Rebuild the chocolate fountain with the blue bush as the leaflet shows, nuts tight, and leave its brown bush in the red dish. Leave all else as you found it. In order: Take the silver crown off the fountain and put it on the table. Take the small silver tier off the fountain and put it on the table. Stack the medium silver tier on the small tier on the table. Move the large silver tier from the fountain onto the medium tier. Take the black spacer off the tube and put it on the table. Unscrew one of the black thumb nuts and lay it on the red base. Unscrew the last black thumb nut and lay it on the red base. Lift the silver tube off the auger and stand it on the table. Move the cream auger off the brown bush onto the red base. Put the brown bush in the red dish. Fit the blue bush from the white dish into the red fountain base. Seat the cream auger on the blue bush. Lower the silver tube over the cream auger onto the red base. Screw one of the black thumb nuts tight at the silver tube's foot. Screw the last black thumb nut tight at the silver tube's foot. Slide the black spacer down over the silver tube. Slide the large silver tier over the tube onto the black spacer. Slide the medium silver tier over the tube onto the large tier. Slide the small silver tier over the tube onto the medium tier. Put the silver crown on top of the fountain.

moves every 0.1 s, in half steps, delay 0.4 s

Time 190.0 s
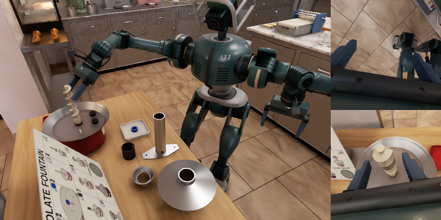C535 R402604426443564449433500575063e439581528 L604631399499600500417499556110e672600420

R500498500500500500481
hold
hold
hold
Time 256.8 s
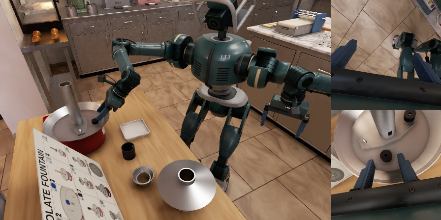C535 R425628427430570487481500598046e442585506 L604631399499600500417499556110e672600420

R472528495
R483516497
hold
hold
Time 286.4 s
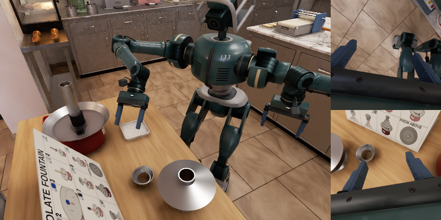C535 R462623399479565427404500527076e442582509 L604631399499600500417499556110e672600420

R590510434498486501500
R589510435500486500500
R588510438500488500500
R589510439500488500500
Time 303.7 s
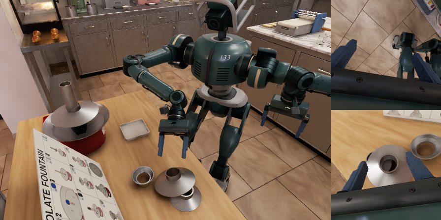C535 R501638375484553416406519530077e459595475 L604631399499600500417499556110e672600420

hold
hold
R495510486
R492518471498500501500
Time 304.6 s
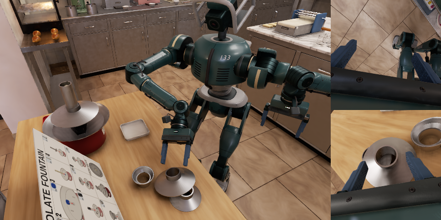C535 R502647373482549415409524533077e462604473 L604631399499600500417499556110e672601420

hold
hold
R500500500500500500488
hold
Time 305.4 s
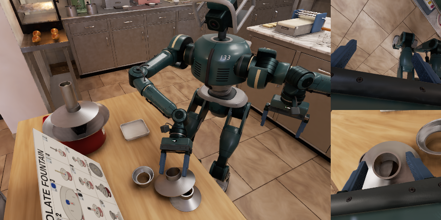C535 R501651367482549415409524533072e465607470 L604631399499600500417499556110e672601420

R500500500
hold
hold
R500500500500500500496
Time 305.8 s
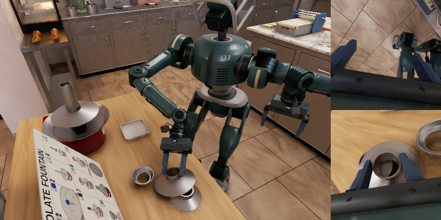C535 R501651367482549415409524533053e465607470 L604631399499600500417499556110e672601420

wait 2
R500492500
R502482499504500502500e504478495
R509468499506500505500e511462487
R517458500511500509500
R518450497519500513500
R513438494523500515500
R505434494524500517500
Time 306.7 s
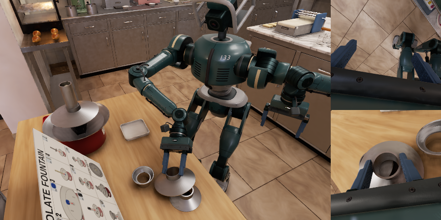C535 R501649367482550415409523533053e465605470 L604631399499600500417499556110e672600420

R500438493522500517500
R498460494513500511500
R499486498
hold
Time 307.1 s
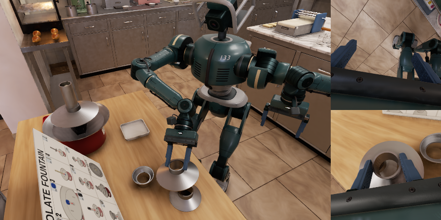C535 R504639366477558422407511536053e471594466 L604631399499600500417499556110e672601420

hold
R483490510500502500500
R462478522500506500500
R438464537500510500500
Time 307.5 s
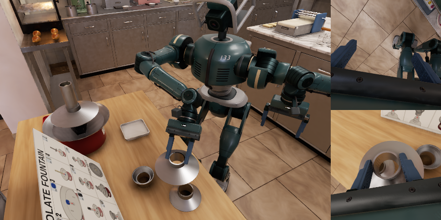C535 R504631365472564429407500536053e475587464 L604631399499600500417499556110e672601420

R423454547500512500500e446468548
R417446552500512500500e445464554
R418442553500514500500e448466559
R419440552500514500500e456468558
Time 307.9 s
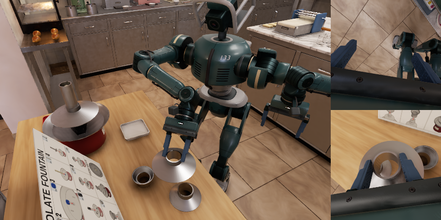C535 R501629367471564429407500538053e472586466 L604631399499600500417499556110e672601420

R421436551500514500500
R423432550500514500500
R425430550500514500500
R427428549500514500500
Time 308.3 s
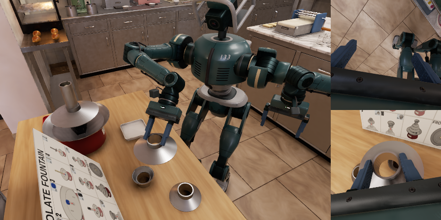C535 R484618378465564432411500546053e461580477 L604631399499600500417499556110e672600420

R428428546500512500500
R426426545500512500500
R425428546501514502500
R423432547501512502500e489476547
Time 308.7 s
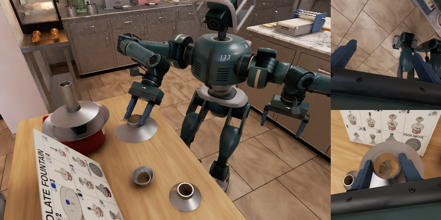C535 R468604389458564435416500554053e453574489 L604631399499600500417499556110e672601420

R420438547500512500500
R413446547500512500500
R409456548500510500500
R404468548498510501500
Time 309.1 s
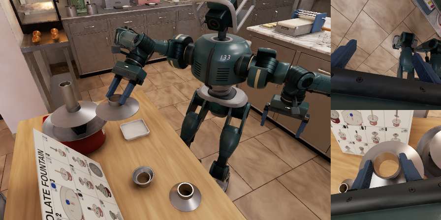C535 R452589399453564440422500562053e450569499 L604631399499600500417499556110e672601420

R401480548498510501500
R399490547500508500500
R400498546500508500500e487512536
R406506544500508500500e490512534
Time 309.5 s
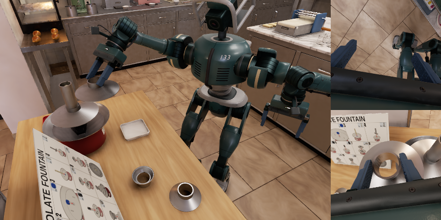C535 R434578409448565444427500568053e447567509 L604631399499600500417499556110e672600420

R419512538
R447516525500504500500
R473516514
hold
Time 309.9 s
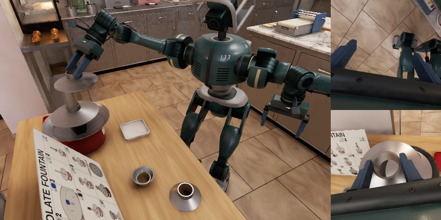C535 R413575419445565447431500572053e444570517 L604631399499600500417499556110e672600420

R498502501
hold
hold
hold
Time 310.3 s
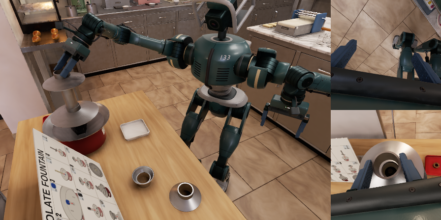C535 R401578425443565449433501574053e442573521 L603631399499600500417499556110e672601420

hold
R502498499
R503498498
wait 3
R501506502
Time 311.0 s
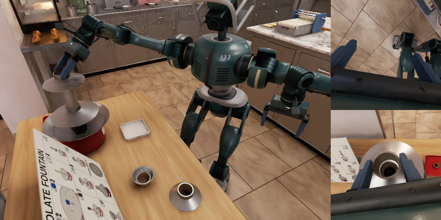C535 R400579425443565449433500575053e442573521 L604631399499600500417499556110e672601420

R500514503
R500518503
R501522502
R500538500
R500558500
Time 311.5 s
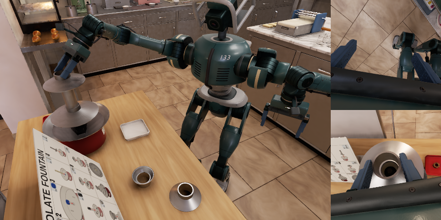C535 R401580425443565449433500574053e442573521 L604631399499600500417499556110e672601420

R500568500
R501570502
R501564502
R501556502
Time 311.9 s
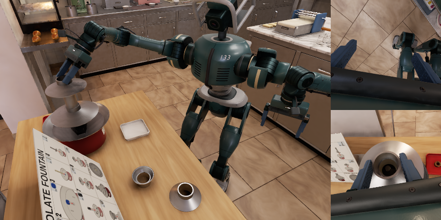C535 R401587425443565449433500575053e441576523 L604631399499600500417499556110e672601420

R500538500e497508507
R500524500
hold
R501504502
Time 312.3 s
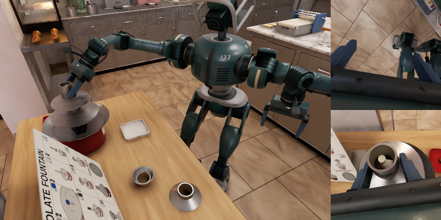C535 R400601425443564449433500575053e439582526 L604631399499600500417499556110e672601420

hold
hold
R500500500500500500523
hold
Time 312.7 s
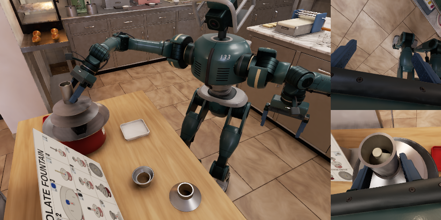C535 R400606425443564449433500575053e438583527 L604631399499600500417499556110e672600420

hold
hold
hold
hold
hold
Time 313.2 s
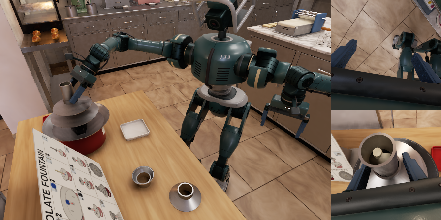C535 R400605425443564449433500575068e438583527 L604631399499600500417499556110e672600420

hold
R510490507
R520480515
R533476518500498500500
R544480513
R566492503500496500500
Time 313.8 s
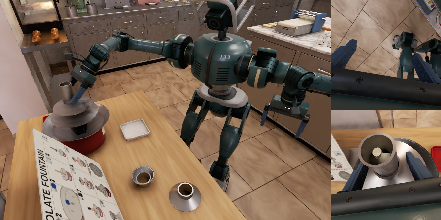C535 R401606425443564449433500575076e438583527 L604631399499600500417499556110e672600420

R588504489500492500500
R599516477500488500500e503490483
R601526465500486500500
R598534455500482500500
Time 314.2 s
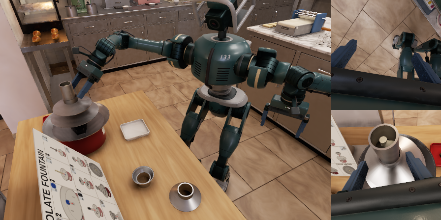C535 R407601428443564448433500574076e439582530 L604631399499600500417499556110e672600420

R592538447502480499500
R585542440502476499500
R580544433500474500500e508504443
R578548430500474500500e510508441
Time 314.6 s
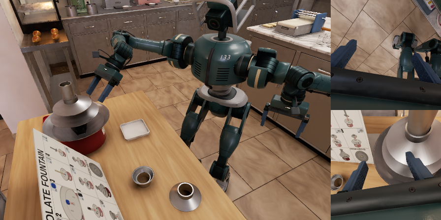C535 R429605423448564443426500567076e439581527 L604631399499600500417499556110e672600420

R578548430499472498500e513512439
R578548430499472498500e515518438
R579546432500472500500e518518438
R580544433500472500500e520520439
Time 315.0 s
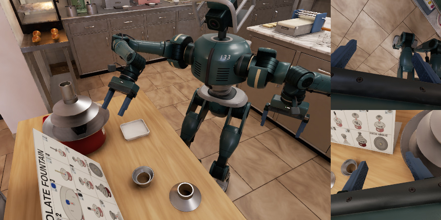C535 R447614409459564436416500554076e440582515 L604631399499600500417500556110e672600420

R584546435500472500500e525520438
R584544438499474498500
R585544440500474500500
R583542441498476501500
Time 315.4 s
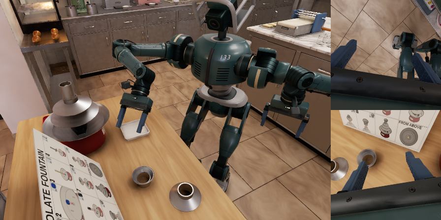C535 R464624395472565429407500536076e443585502 L604631399499600500417499556110e672600420

R586544441498480501500e544522437
R587544443499482498500
R587542443499484498500
R584540445500490500500
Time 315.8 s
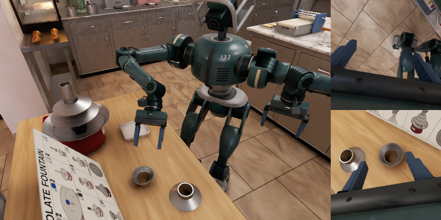C535 R479632383485565425402500519076e450590488 L604631399499600500417499556110e672600420

R582538449500492500500
R565530461
R543520474e539512472
R522510487e524502483
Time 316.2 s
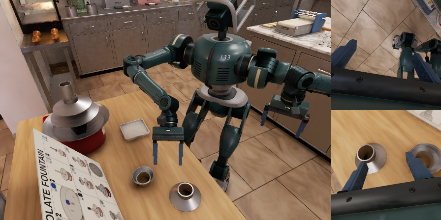C535 R497642370496564424400500506076e460595475 L604631399499600500417499556110e672600420

hold
hold
hold
R500500500
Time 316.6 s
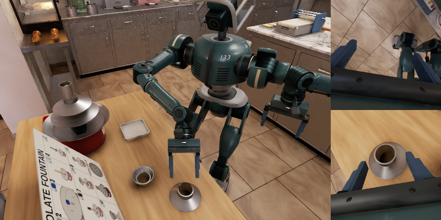C535 R512649361498565424400500502076e471601465 L604631399499600500417499556110e672601420

hold
R500504493
R500514483
R499524474
R497528468
R498526470
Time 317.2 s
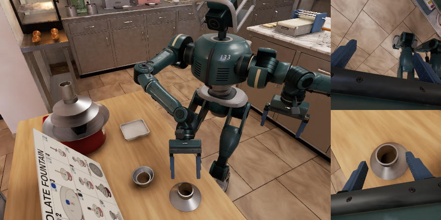C535 R512649361498564423400500502076e472600465 L604631399499600500417499556110e672600420

R500520476
R500514486
hold
R499500498
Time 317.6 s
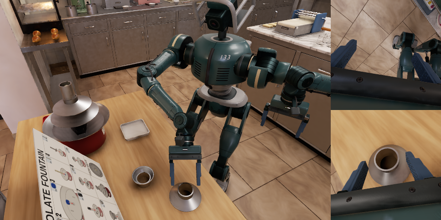C535 R512653356498565424400500502076e477603462 L604631399499600500417499556110e672600420

R500500500498500501488
hold
R500500500500500500500
hold
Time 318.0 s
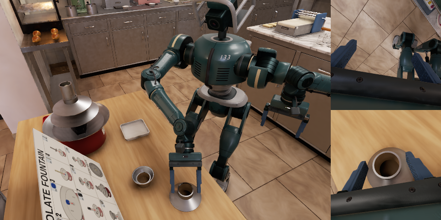C535 R512656353498565424400500502076e480606461 L604631399499600500417499556110e672600420

hold
hold
R500500500500500500486
hold
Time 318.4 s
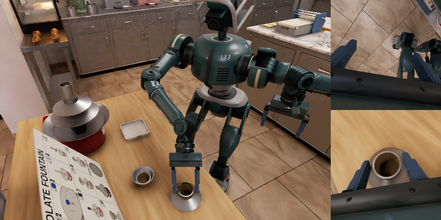C535 R512656353498564423400500502064e480606461 L604631399499600500417499556110e672600420

hold
hold
hold
R500500500500500500496
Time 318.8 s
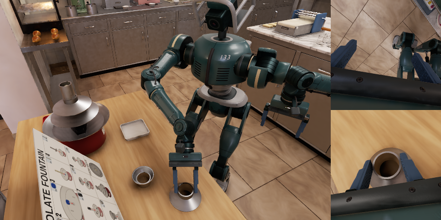C535 R512656352498564423400500502053e480606461 L604631399499600500417499556110e672600420

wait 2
R498480501
R495456503500502500500
R481428508500506500500
R468416518500508500500
R449412529500510500500
R436418538500510500500e446444538
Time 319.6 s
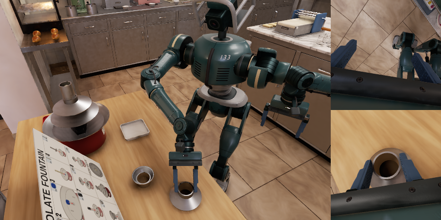C535 R512653353498564423400500503053e480605461 L604631399499600500417499556110e672600420

R425426543500512500500
R420430547500514500500
R419438548502514499500
R414440549500514500500
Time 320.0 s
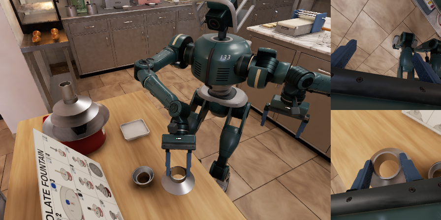C535 R504636357493564424400500509053e473596464 L604631399499600500417499556110e672600420

R413440550500514500500
R414442551500514500500
R412444552500516500500e464468557
R413444554500516500500
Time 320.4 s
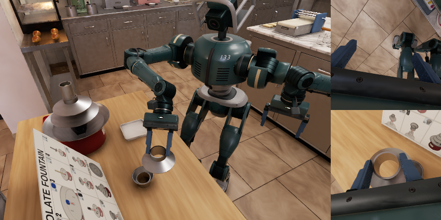C535 R487622367486564425402500518053e462587474 L604631399499600500417499556110e672601420

R415444553501518502500
R415442553500518500500
R415442553500518500500
R413442554500518500500
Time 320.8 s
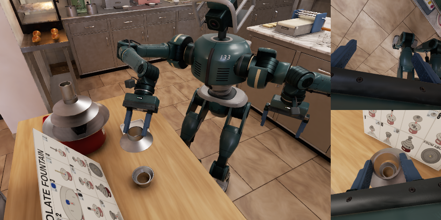C535 R471611377479564426404500527053e453581486 L604631399499600500417499556110e672601420

R418438553500520500500
R419438555500520500500e492476540
R421436554501520502500e496474540
R420436557501520502500
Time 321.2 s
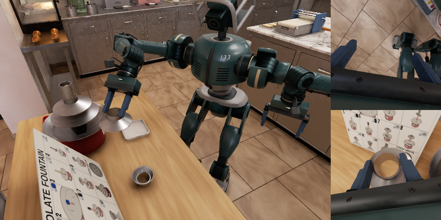C535 R451598390469564430409500541053e447577498 L604631399499600500417499556110e672601420

R418440558500520500500
R418450561500522500500
R410468564500522500500
R407482563500522500500
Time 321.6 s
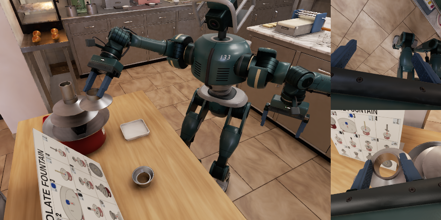C535 R434584402459564435416500554053e445572507 L604631399499600500417499556110e672600420

R410500559500520500500
R419510552501518502500
R445518537501514502500e495504523
R474516519e496502515
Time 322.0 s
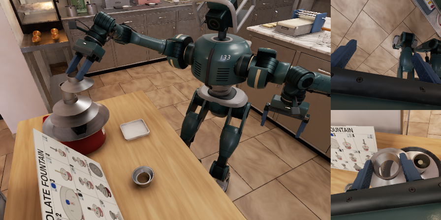C535 R415576415450564442425500566053e444570514 L604631399499600500417499556110e672601420

R492508506
hold
hold
R502500499
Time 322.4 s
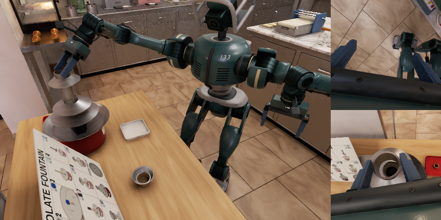C535 R401578425443565449433500574053e442572520 L603630399499600500417499556110e672600420

R502502499
R502508499
R503516500
R501526502
R500534500
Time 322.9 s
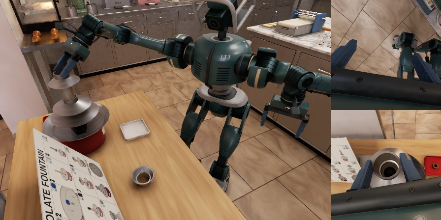C535 R400579425443564449433500574053e442573521 L604631399499600500417499556110e672600420

R500552500
R502564499
R501554502
R501532502
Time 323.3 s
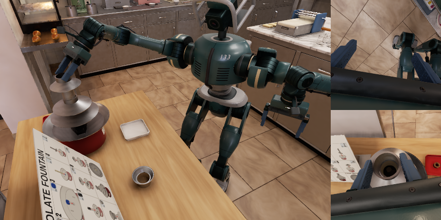C535 R401582425443564449433500574053e441574522 L604631399499600500417499556110e672600420

R500514500
R500504500
hold
hold
